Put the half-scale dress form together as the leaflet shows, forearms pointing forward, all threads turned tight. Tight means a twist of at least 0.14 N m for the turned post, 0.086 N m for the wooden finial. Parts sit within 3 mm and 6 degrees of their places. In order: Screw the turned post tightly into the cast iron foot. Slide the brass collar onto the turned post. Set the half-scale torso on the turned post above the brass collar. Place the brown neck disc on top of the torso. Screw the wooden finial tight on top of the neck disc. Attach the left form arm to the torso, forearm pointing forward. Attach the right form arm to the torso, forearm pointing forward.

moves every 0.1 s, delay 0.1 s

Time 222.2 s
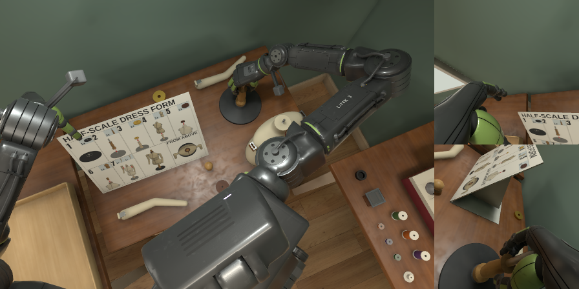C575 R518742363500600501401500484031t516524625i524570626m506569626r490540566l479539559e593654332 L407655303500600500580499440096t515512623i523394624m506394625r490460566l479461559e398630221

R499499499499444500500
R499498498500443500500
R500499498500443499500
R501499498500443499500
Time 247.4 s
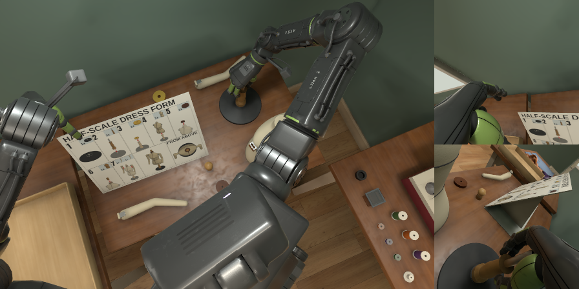C575 R518743363499600500423499436031t515524625i524570626m507570625r490539563l479539558e568637347 L407655303500600500580499440096t515512623i523394624m506394625r490460566l479461559e398629221

R500498498500449500500r500500502l500501501
R499498498500448499500t500506500i500493499m500495500
R499498498500448499500
R498498498499453500500t500506500i500494500m500495500
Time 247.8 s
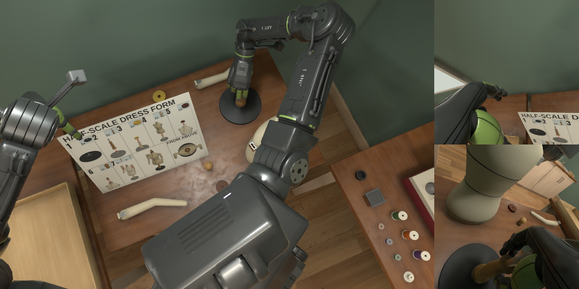C575 R518743363499600500491500400028t515525625i524568626m507568625r490540565l479539559e556642354 L407655303500600500580499440096t515512623i523394624m506394625r490460566l479461559e398629221

R499498498499463500500t500505500i499500500m500495500
R500498498500481500500t500504498i499498499m500499499
R500499498500504500500t501508497i499494498m499497498r500501498l500500498
R501498498500524500500t500509497r500500497l501500497
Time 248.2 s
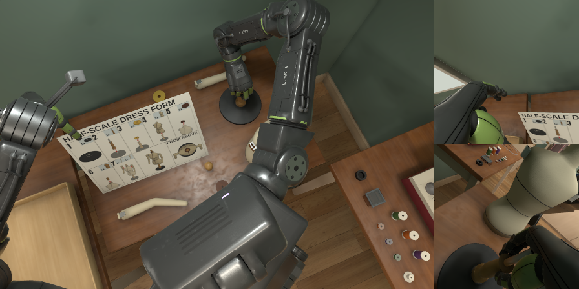C575 R518743363500600499543499410020t515529625i523565626m507563625r490540566l479539559e545640356 L407655303501600500580499440096t515512623i523394624m506394625r490460566l479461559e398629221

R501498499501538500500r500500497
R501498498501546500500r500500497l501501498
R501497498501548501500t503509498r500500497l500500498
R501497498501548501500t505509498r500500497l500500498
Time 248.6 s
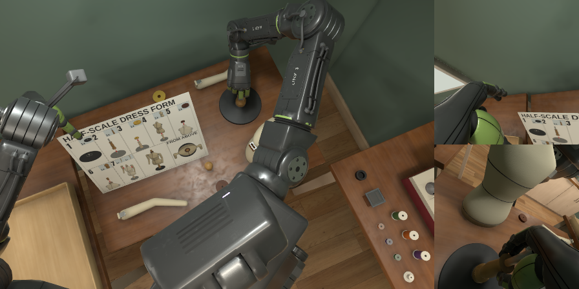C575 R518743363500600499494499400018t512530624i524564625m506563624r490540562l479540556e555642354 L408655303500600500580499440096t515512623i523394624m506394625r490460566l479461559e398629221

R500498498500548500500t506510497i499494498m500497499r500500497l500500498
R500498498500548500500t506509498i499495498l500501498
R501497497500548501500t507510497i499494498r500501498l500501498
R501497497501548501500t507512497l500501498
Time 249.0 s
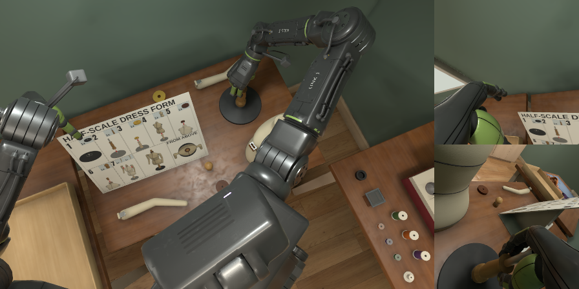C575 R518743363499600500429499429017t511530624i524563625m506562624r491540559l479540553e570641347 L408655303500600500580499440096t515512623i523394624m506394625r490460566l479461559e398629221

R501497497501548500500t508514496i498493498m500498499r499501498
R501497497500548500500t508514496r499501499l500501499
R501497496500548500500t510513497
R501497495500544500500i499492498m500499500r500502499
